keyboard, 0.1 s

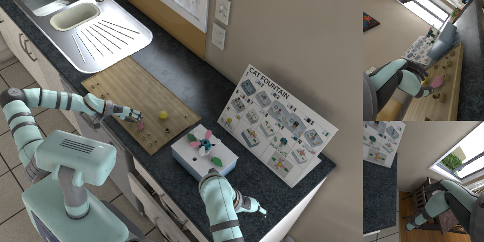R 181 984 393, 0 100 0, 100 0 -3, 81, tips 13 -10 103, 18 89 104, 3 90 105. L -195 1218 904, 53 84 10, -84 52 12, 25, tips 13 -20 104, 20 -58 105, 5 -59 105. Base. Camera 1269, 0 80 59, 100 0 0

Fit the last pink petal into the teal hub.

L> x1
